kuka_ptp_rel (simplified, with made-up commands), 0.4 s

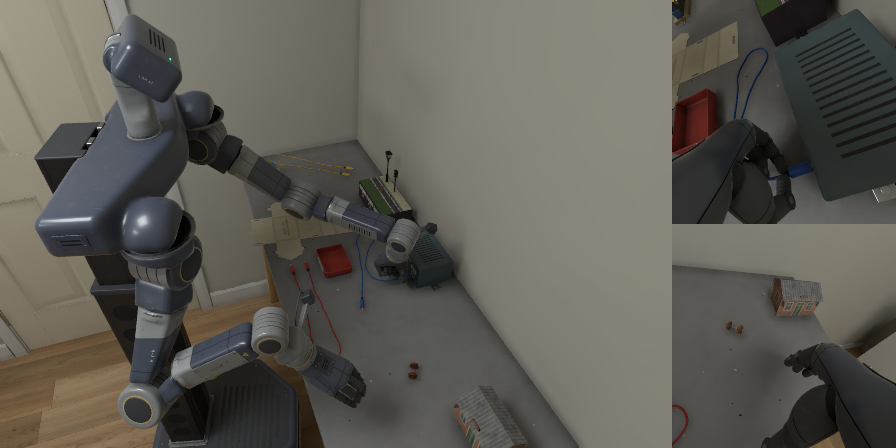R joints -65 -26 80 127 27 -84 32, 378 -284 125, 4 28 -96, 90 -42 -8, 96, tips 15 -12 123, 21 106 124, 4 106 125, -13 107 122, -28 104 102. L joints -10 55 -37 37 14 -99 148, 587 75 22, 24 -22 -95, 39 -87 30, 0, tips 16 -37 106, 19 -52 108, 6 -45 63, -10 -43 57, -21 -42 51. Torso joints 637. Base. Camera 355 -824 1020, 4 76 -65, 100 -7 -1

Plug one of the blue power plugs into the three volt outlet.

R: PTP_REL {A1 -0.26, A2 0.06, A3 0.16, A4 -0.10, A5 -0.09, A6 -0.04, A7 0.04}
L: PTP_REL {A1 -0.22, A2 0.52, A3 0.17, A4 -1.09, A5 0.12, A6 0.37, A7 -0.10}
L: GRIP(0.5)
L: SET_thumb({thumb_x 0.3, thumb_y -2.6, thumb_z -1.0})
L: SET_index({index_x 0.9, index_y 2.8, index_z -1.9})
